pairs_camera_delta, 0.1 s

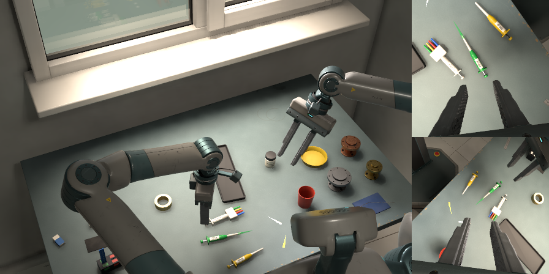R 240 57 1624, -39 81 44, -78 -54 30, 36. L 0 225 1650, 0 70 71, -12 71 -69, 46. Camera 2231, 0 -70 -72

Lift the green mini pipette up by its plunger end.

R: position x=-16 y=+12 z=+5 rotation rx=-5.1 ry=+4.7 rz=+9.3 | L: position x=+14 y=+26 z=+24 rotation rx=+0.5 ry=-8.6 rz=-8.7
